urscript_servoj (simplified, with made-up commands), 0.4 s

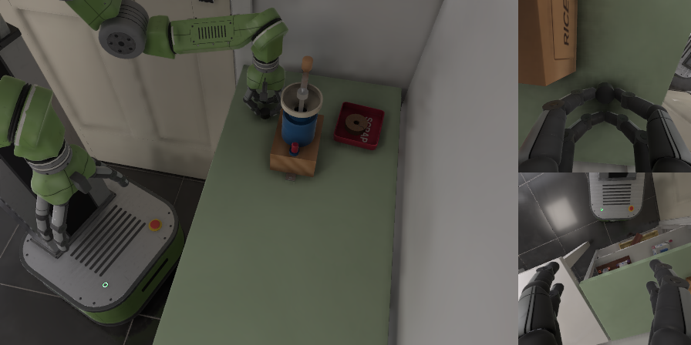R joints -17 -45 86 78 105 165 32, 373 -108 236, 0 0 -100, 0 100 0, 126, tips 18 -74 147, 18 74 147, -18 74 147, -18 -74 147. L joints 33 5 9 82 140 118 134, 417 415 18, 0 0 -100, -90 -44 0, 20, tips 19 18 147, 18 -18 146, -18 -5 141, -18 6 141. Torso joints 760. Base. Camera 824 -256 918, -29 45 -84, 85 53 0
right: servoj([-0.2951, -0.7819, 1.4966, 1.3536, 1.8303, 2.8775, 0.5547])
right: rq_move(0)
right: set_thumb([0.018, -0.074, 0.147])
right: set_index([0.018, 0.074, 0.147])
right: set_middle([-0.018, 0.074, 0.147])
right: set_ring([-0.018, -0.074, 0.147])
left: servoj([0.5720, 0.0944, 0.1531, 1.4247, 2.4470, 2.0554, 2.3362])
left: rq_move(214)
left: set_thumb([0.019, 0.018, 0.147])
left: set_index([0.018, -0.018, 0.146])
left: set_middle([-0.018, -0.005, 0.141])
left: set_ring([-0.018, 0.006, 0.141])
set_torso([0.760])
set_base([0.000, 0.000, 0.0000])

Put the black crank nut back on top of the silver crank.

left: servoj([0.5722, 0.0576, 0.2376, 1.4930, 2.3393, 2.2367, 2.2279])
left: rq_move(243)
left: set_thumb([0.019, -0.002, 0.138])
left: set_index([0.018, 0.009, 0.134])
left: set_middle([-0.018, 0.006, 0.136])
left: set_ring([-0.018, -0.005, 0.136])
set_base([0.000, 0.000, 0.0001])
